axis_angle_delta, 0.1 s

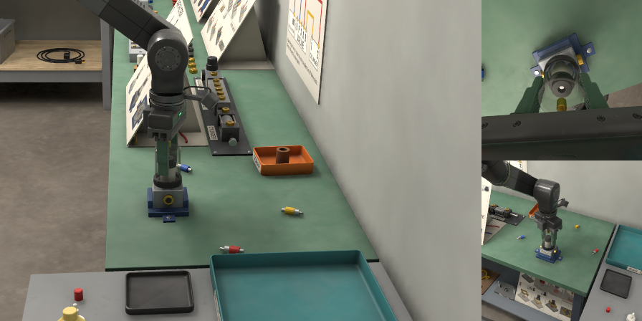R 528 -106 96, 0 0 -100, -36 -93 0, 50. Base. Camera 395 -1542 752, 17 90 -41, 98 -17 4

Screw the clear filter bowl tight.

position: 0.0 0.1 -0.1; rotation: 0.00 0.00 -1.00 23.5; gripper: 4.0
base: 0.0 0.0 0.0
